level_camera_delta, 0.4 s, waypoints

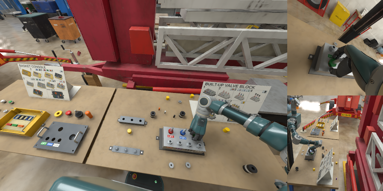R 319 611 211, 1 100 -1, -39 -1 -92, 37, tips 15 21 124, 24 72 125, 6 73 125, -9 40 65, -21 39 59. Base. Camera 699, 0 76 65, 100 0 0

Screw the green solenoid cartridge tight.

R501500499501429497487t500507500i500492500m500492500r500500501l500500500 B500501500
